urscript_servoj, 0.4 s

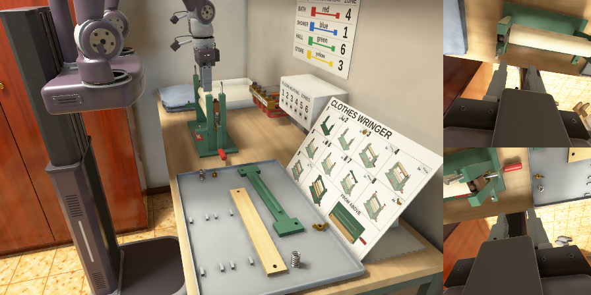R joints -18 4 34 113 1 30 16, 346 -93 306, 0 1 -100, 2 -100 -1, 35. L joints 11 9 15 118 0 37 -10, 372 250 354, 1 0 -100, 1 -100 0, 33. Torso joints 880. Base. Camera 199 -1051 592, 17 86 -47, 98 -21 -3
servoj([-0.3125, 0.0674, 0.5881, 1.9636, 0.0186, 0.5176, 0.2760]) # right
rq_move(161) # right
servoj([0.1896, 0.1623, 0.2612, 2.0613, -0.0025, 0.6448, -0.1738]) # left
rq_move(166) # left
set_torso([0.880])
set_base([0.000, 0.000, 0.0000])

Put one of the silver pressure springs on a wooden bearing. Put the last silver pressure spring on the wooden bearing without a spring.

servoj([0.0191, 0.0600, 0.5865, 1.9745, 0.0030, 0.5246, -0.0421]) # right
rq_move(162) # right
servoj([-0.1466, 0.0913, 0.2832, 2.1399, 0.0032, 0.6210, 0.1572]) # left
